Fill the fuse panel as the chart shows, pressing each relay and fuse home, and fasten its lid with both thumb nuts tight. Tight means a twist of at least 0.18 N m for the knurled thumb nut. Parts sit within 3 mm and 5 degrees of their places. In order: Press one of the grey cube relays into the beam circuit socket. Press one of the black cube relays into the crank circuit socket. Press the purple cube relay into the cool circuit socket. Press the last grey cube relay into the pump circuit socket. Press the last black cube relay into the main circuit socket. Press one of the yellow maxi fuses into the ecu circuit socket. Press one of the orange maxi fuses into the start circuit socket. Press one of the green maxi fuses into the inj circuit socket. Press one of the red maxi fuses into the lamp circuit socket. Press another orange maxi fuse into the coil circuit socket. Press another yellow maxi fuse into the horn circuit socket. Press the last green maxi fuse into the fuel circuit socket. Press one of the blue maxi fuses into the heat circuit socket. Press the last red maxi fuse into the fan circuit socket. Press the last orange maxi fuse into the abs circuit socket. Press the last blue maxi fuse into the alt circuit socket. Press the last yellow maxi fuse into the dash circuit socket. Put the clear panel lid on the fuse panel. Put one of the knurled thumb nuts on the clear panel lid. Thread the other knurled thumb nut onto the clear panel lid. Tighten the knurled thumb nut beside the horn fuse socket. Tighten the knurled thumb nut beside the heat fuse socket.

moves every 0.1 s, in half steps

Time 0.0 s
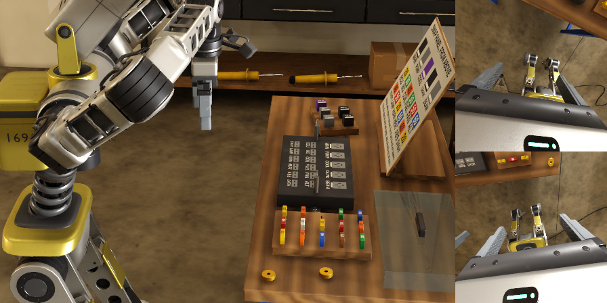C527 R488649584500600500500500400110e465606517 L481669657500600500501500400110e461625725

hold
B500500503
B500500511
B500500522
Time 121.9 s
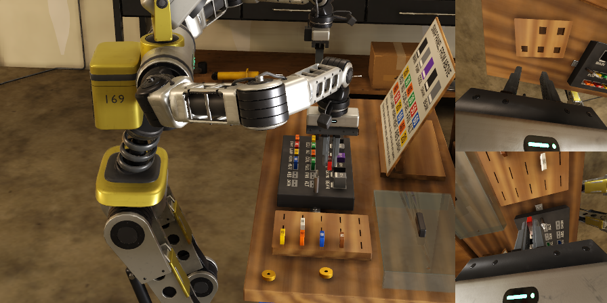C527 R555694620500600499401500511008e515631558 L564687749500600500489500401039e500638782

R478506624e558478576
R478512617e554488581
R483526592
R490540563
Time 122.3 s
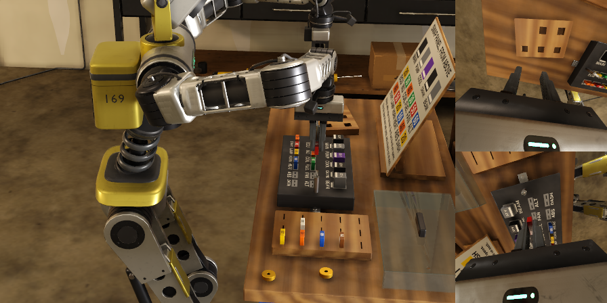C527 R551698642500600499401500511008e526628574 L564687749500600500489500401039e500638782

R495554537
R498560521
R499552509
R499540502
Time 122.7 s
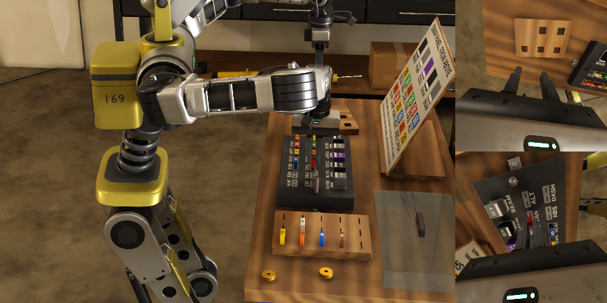C527 R550709646500600500401500511008e531633580 L564687749500600500489500401039e500638782

R500522500
hold
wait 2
R499500497
R501504498
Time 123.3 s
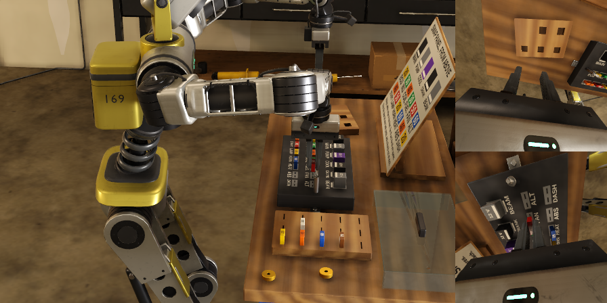C527 R550711646500600500401500511008e531635580 L564687749500600500489500401039e500638782

R500508500
R500512500
R500512500
R500512500
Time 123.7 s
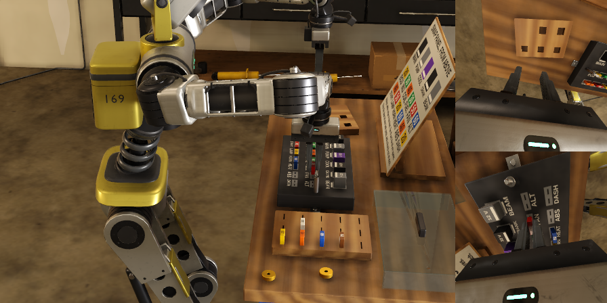C527 R550713646500600500401500511008e532636580 L564687749500600500489500401039e500638782

R500512500
R500516500
R500516500
R499518497
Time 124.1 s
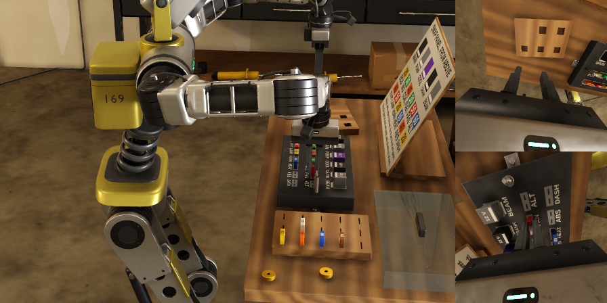C527 R550714646500600500401500511008e532636580 L563687749500600500489500401039e500638782

R499522497
R499524497
R500520500
hold
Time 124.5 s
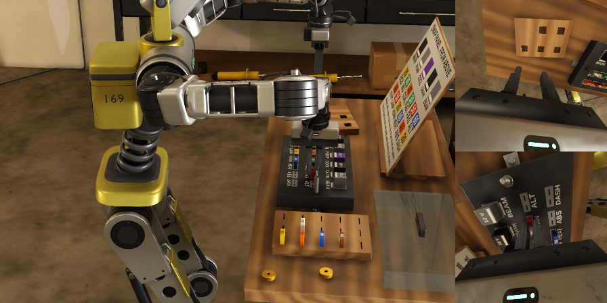C527 R550716646500600500401500511008e532637580 L563687749500600500489500401039e500638782

hold
R499510497
R499502497502500501514
R498500499
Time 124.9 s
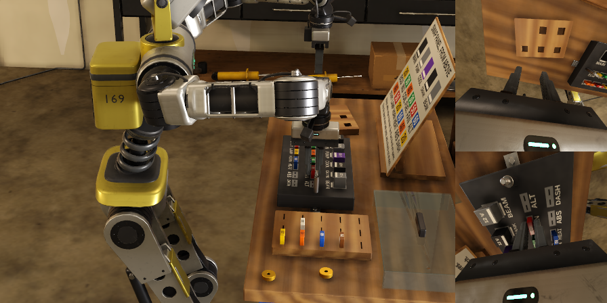C527 R550716646500600500401500511022e532637580 L564687749500600500489500401039e500638782

R500498500
hold
R502496501
R500486500e498484503
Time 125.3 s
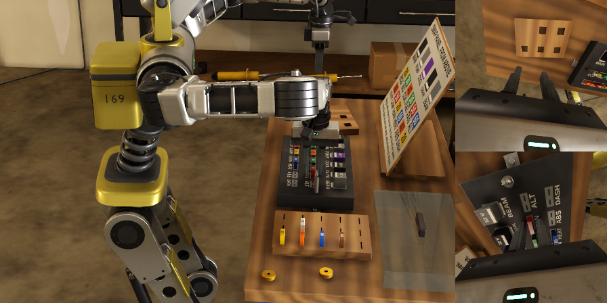C527 R550715646500600500401500511022e532637580 L564687749500600500489500401039e500638782

R499470497
R498444492
R496426481500500500504
R490432453
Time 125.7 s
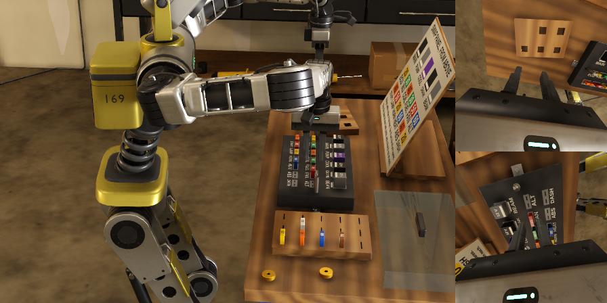C527 R550702643500600500401500511026e529631577 L564687749500600500489500401039e500638782

R486452424
R481476399
R479492386
R478502380e418516410
